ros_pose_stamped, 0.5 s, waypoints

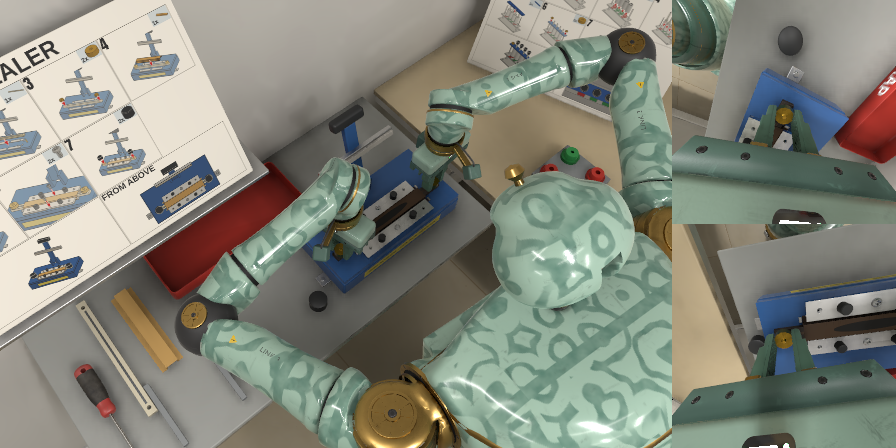R 451 -139 81, 0 0 -100, -19 98 0, 22. L 425 95 81, 0 0 -100, 94 35 0, 22. Base. Camera 1 392 1096, 41 -27 -87, -55 -83 1
right_pose: {position: {x: 0.4513, y: -0.1392, z: 0.0807}, orientation: {x: 0.095, y: -0.995, z: -0.001, w: 0.000}}
right_gripper: {position: 0.0221}
left_pose: {position: {x: 0.4249, y: 0.0946, z: 0.0814}, orientation: {x: -0.571, y: -0.821, z: 0.002, w: 0.000}}
left_gripper: {position: 0.0221}
base: {forward: 0.0000, left: 0.0000, turn_left: 0.000}

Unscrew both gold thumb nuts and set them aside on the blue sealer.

right_pose: {position: {x: 0.4502, y: -0.1391, z: 0.0806}, orientation: {x: 0.030, y: -1.000, z: -0.001, w: 0.002}}
right_gripper: {position: 0.0321}
left_pose: {position: {x: 0.4250, y: 0.0956, z: 0.0815}, orientation: {x: -0.624, y: -0.782, z: 0.002, w: 0.000}}
left_gripper: {position: 0.0371}
base: {forward: 0.0000, left: -0.0002, turn_left: 0.000}
